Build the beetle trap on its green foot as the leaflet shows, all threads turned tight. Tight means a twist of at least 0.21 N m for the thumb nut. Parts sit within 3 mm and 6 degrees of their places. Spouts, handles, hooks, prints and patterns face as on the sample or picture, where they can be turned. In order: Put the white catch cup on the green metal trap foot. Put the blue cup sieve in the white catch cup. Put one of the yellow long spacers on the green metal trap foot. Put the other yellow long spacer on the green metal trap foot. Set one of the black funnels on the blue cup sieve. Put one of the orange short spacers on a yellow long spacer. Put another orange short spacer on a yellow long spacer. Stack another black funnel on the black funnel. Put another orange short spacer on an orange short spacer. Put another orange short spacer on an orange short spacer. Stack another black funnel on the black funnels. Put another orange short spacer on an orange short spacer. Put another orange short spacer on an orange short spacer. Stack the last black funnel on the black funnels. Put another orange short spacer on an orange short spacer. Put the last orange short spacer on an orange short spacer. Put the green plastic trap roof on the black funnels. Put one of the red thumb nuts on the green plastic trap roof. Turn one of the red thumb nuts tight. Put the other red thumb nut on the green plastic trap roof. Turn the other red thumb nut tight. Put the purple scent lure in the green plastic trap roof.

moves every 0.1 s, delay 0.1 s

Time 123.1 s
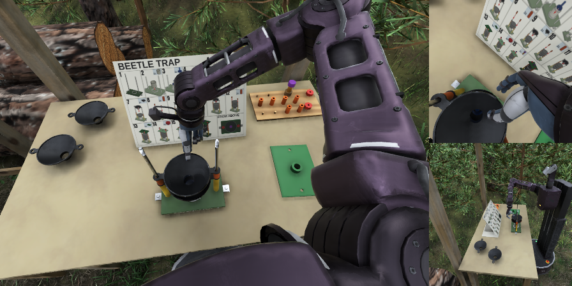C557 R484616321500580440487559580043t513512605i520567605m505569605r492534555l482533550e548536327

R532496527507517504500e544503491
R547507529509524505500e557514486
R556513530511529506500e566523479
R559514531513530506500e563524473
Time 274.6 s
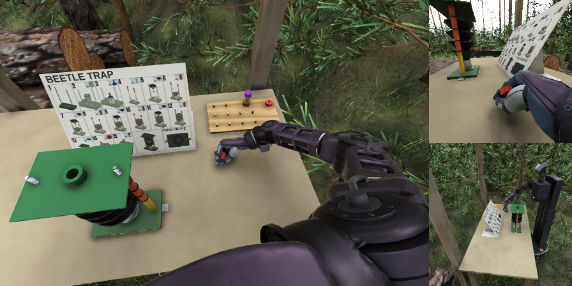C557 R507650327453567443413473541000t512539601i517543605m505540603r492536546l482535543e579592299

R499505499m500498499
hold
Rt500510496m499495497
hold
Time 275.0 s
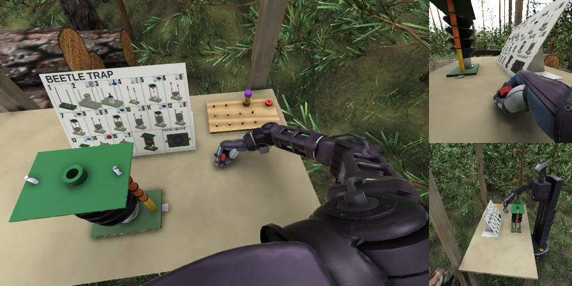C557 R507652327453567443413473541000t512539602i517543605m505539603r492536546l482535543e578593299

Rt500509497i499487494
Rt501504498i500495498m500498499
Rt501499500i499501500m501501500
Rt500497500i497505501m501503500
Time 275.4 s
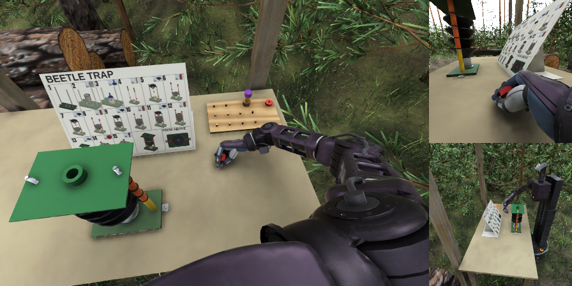C557 R507652327453567443413473541000t513539602i519543605m504539603r492536546l482535543e578593299

Rt500495500i497505500m501506500
Rt499482502i498516499m501517501r500498502l500499503
Rt499469503i500526499m500527502r500498505
Rt499474503i502523500m500523502r500499504l501498505
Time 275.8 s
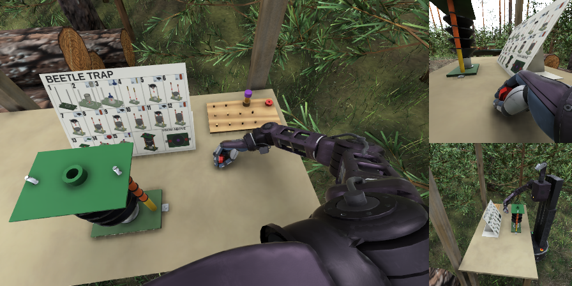C557 R507652327453567443413473541020t512524603i517558605m505555604r492534548l482535545e578593299

Rt500483501m500518501r500500506l500499503
Rt499490500i502505500r500500504l500500502
Rt499491500r500500504l500500501
Rt498491500i501501500l500500501
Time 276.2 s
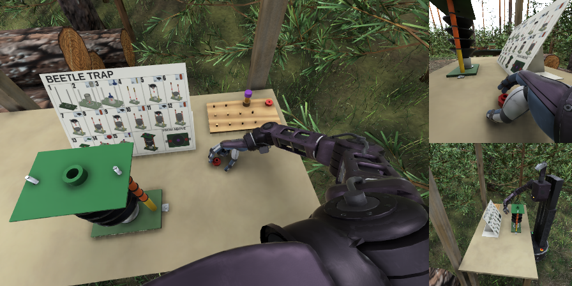C557 R506651327453567443413473541050t514510604i519572605m505572605r492534554l482534548e578593299

Rt497491499l501499502
R500501499
Rt496493499
Rl500500501
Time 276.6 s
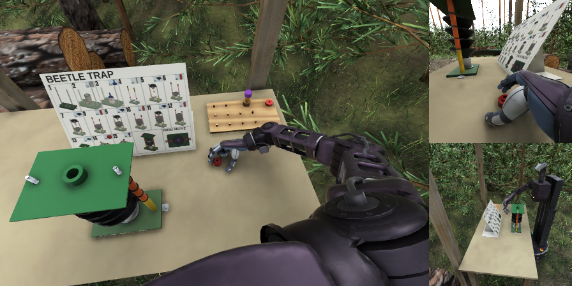C557 R506651327453567443413473541054t515505604i520573605m505572605r492534555l482533550e578593299

Rt495494500
hold
Rt494494500
Rt494495499
Rt493495499
hold
Rt493495499
Rt492495499
hold
R503497502
R505491505t492495499e503499498
R508484509t493496499
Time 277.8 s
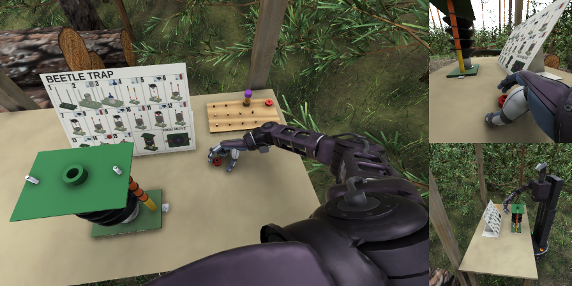C557 R507650328453567443413474541056t510503604i520573605m505572605r492534555l482533550e579593299

R509479510t501501500
R509479510t505504501
R507482508
R504488505t504503501
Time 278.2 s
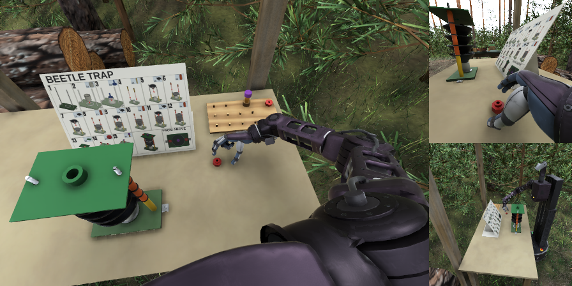C557 R511643331453567443413473541056t510503604i520573605m505572605r492534555l482533550e582589300

Rt502502500
R500499500
hold
hold
hold
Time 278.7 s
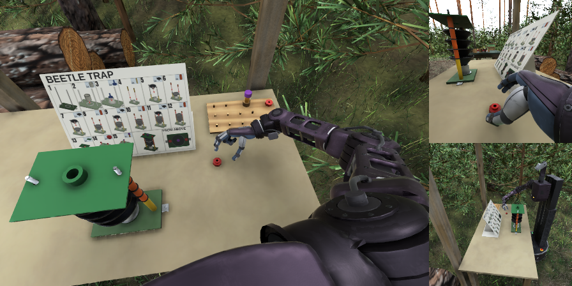C557 R512641332453567443413473541054t512506604i520573605m505572605r492534555l482533550e582589300

hold
Rt500499500i500502500m500498499
Rt500494501i498507501m499484493
Rt500488500i495512500m499469479
Rt500486499i494513498m500468466
Rt500489498i495509497m501480465
hold
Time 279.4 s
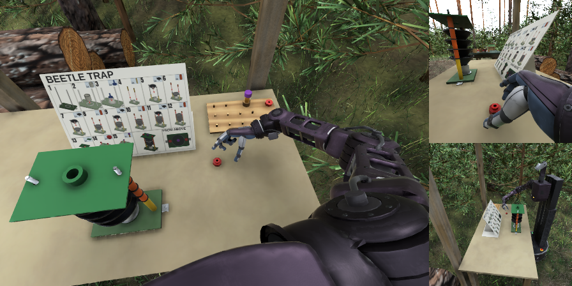C557 R512641332453567443413473541056t512494604i515586605m504540579r492534555l482533550e582589300

Rm500499491
Rm500500497
hold
hold
hold
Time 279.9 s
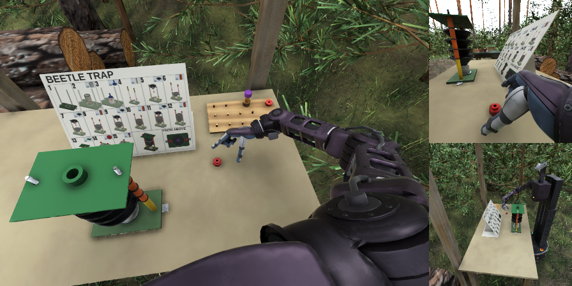C557 R512641332453567443413473541059t512490603i513586605m505537563r492534555l482533550e582589300

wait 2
R499496500500503498500t500516501i500489500
R499493500499507495500t500517501i500488500
R498493500499514490500t500515501i500489500
R496497500499520486500t500503500i500495500
R495507501499524484500t501514500i501487500m500500499r500500499l500500499
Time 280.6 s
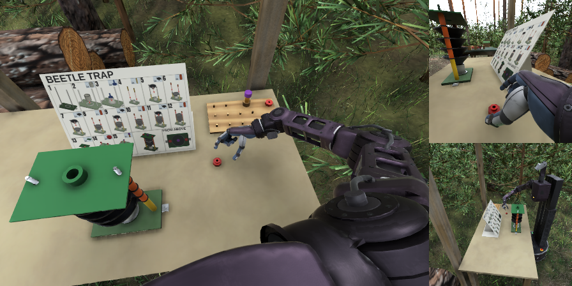C557 R511639333452571448417482552037t512506604i513574605m505537563r492534555l482533550e588583298

R494516502498524485500t500504500i500495500m500499500r500499500l501500500
R494517503498519488500t501517498i501486498m500500499r500500499l500500499
R495513503499513492500t499497500i499503500m500500501r500500501l500500501
R497507501t500496500
